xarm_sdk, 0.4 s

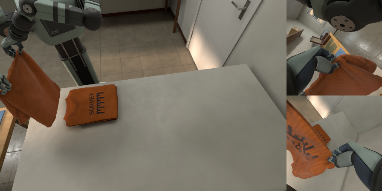R 402 -322 1190, -5 -14 -99, 40 90 -15, 0, tips 16 36 103, 18 49 106, 7 46 105, -11 40 102. L 212 -235 1191, -8 -15 -99, 39 91 -17, 1, tips 12 -35 102, 18 -49 105, 3 -48 104, -11 -44 102. Base. Camera 1021 -36 1701, -46 28 -84, 54 84 -2
right.set_servo_cartesian([401.7, -322.3, 1190.4, -171.3, 0.6, 156.1])
right.set_gripper_position(0)
right.move_thumb(16.4, 36.0, 103.3)
right.move_index(18.5, 49.1, 106.4)
right.move_middle(7.5, 46.1, 105.2)
right.move_ring(-10.8, 40.2, 102.0)
left.set_servo_cartesian([212.4, -234.5, 1191.1, -170.4, -0.9, 156.8])
left.set_gripper_position(12)
left.move_thumb(12.1, -34.7, 102.2)
left.move_index(17.6, -48.6, 105.2)
left.move_middle(3.3, -48.4, 104.4)
left.move_ring(-11.0, -44.4, 102.4)
base.move(0.0, 0.0, 0.0)

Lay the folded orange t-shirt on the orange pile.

right.set_servo_cartesian([404.5, -316.4, 1155.1, -171.3, 0.6, 156.1])
right.move_thumb(19.4, 70.8, 80.3)
right.move_index(16.1, 22.7, 93.0)
right.move_middle(4.6, 34.1, 98.5)
right.move_ring(-10.7, 40.8, 101.8)
left.set_servo_cartesian([216.3, -227.9, 1155.3, -170.4, -0.9, 156.7])
left.set_gripper_position(0)
left.move_thumb(17.9, -66.2, 82.2)
left.move_index(16.4, -25.5, 93.3)
left.move_middle(4.0, -37.5, 99.0)
left.move_ring(-10.8, -43.2, 102.2)
base.move(0.1, 0.2, 0.0)
